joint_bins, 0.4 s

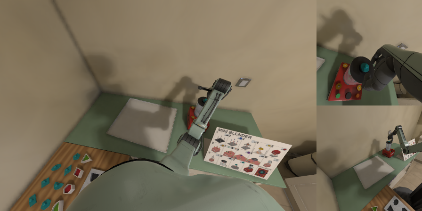R joints 66 41 91 4 -95 -5, 398 -620 317, 0 0 -100, 51 -86 0, 23, tips 22 27 129, 22 86 130, 8 52 90, -13 48 79. Torso joints 766. Base. Head -29 49. Camera 99 -38 893, 57 -31 -76, -48 -88 0

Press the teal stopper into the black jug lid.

145 132 165 139 87 120 52 128 128 128 128 128 128 128 128 128 128 128 128 128 128 128 128 128 128
